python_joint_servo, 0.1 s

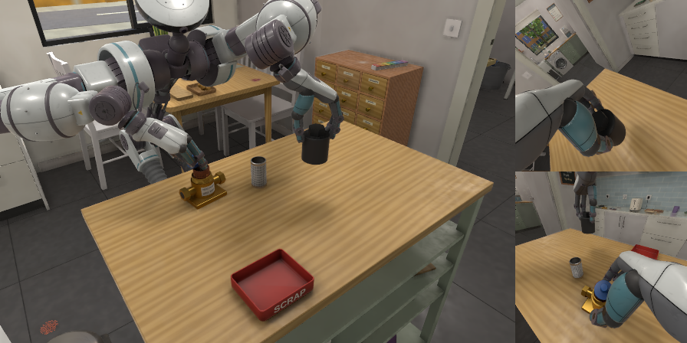R joints -3 91 46 135 94 -49 46, 559 -251 967, -9 49 -87, 98 18 0, 41, tips 21 18 153, 20 104 155, 9 54 92. L joints 154 7 -109 75 91 -105 122, 830 -42 1065, -1 0 -100, -44 -90 1, 58, tips 22 -19 153, 30 -100 155, 6 -97 155. Torso joints 290. Camera 1337 -715 1463, -63 58 -52, 69 72 -3
right.servo_j([-0.048, 1.589, 0.802, 2.355, 1.646, -0.849, 0.803])
right.gripper.move(0.041)
right.move_thumb(0.021, 0.018, 0.153)
right.move_index(0.020, 0.104, 0.155)
right.move_middle(0.009, 0.054, 0.092)
left.servo_j([2.693, 0.123, -1.911, 1.310, 1.595, -1.833, 2.135])
left.gripper.move(0.058)
left.move_thumb(0.022, -0.019, 0.153)
left.move_index(0.030, -0.100, 0.155)
left.move_middle(0.006, -0.097, 0.155)
torso.move(0.290)

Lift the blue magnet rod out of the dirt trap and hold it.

right.servo_j([-0.041, 1.590, 0.808, 2.352, 1.656, -0.857, 0.803])
right.gripper.move(0.042)
right.move_thumb(0.021, 0.017, 0.153)
right.move_index(0.019, 0.105, 0.155)
left.servo_j([2.679, 0.081, -1.898, 1.303, 1.551, -1.763, 2.048])
left.gripper.move(0.044)
left.move_thumb(0.026, -0.059, 0.143)
left.move_index(0.029, -0.072, 0.149)
left.move_middle(0.006, -0.084, 0.152)
